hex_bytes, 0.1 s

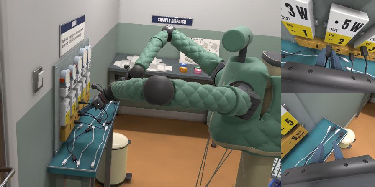R -84 684 2034, -51 71 49, 69 0 73, 28. L -243 677 1609, -78 62 4, 5 1 100, 17. Base. Camera 1591, 3 33 94, 100 -8 0

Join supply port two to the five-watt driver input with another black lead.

7F682383E7B07FF851CA682C7FF81E8007E47FFFFE800800800
